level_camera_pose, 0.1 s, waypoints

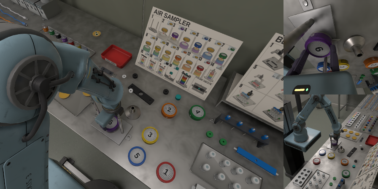R -92 605 260, 0 100 0, 55 0 84, 62. Base. Camera 664, 3 86 52, 100 -4 0
R477651315500600500555500584062 B500500500

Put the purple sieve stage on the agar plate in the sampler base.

R477652315500600500555500584072
